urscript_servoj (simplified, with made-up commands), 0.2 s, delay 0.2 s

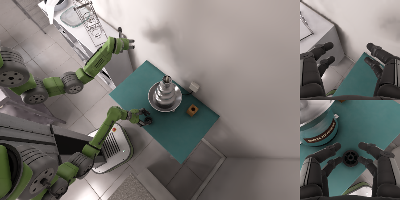R joints -36 -28 42 71 116 77 -41, 486 -91 81, 65 -28 -70, -40 -92 0, 36, tips 19 -26 146, 18 26 147, -18 26 147, -18 -26 147. L joints 6 -11 60 67 117 100 -77, 589 384 290, 41 58 -71, 82 -58 0, 72, tips 18 44 147, 18 -44 146, -18 -44 146, -18 44 146. Torso joints 836. Base. Camera 424 -336 1065, 14 34 -93, 88 -47 -4
right: servoj([-0.6334, -0.4851, 0.7345, 1.2401, 2.0202, 1.3514, -0.7082])
right: rq_move(181)
right: set_thumb([0.019, -0.026, 0.146])
right: set_index([0.018, 0.026, 0.147])
right: set_middle([-0.018, 0.026, 0.147])
right: set_ring([-0.018, -0.026, 0.147])
left: servoj([0.0997, -0.2005, 1.0413, 1.1669, 2.0335, 1.7434, -1.3473])
left: rq_move(110)
left: set_thumb([0.018, 0.044, 0.147])
left: set_index([0.018, -0.044, 0.146])
left: set_middle([-0.018, -0.044, 0.146])
left: set_ring([-0.018, 0.044, 0.146])
set_torso([0.836])
set_base([0.000, 0.000, 0.0000])

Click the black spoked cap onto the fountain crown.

right: servoj([-0.5990, -0.4049, 0.6513, 1.1527, 2.0352, 1.2420, -0.6295])
right: set_thumb([0.019, -0.027, 0.146])
set_base([0.000, 0.000, 0.0002])
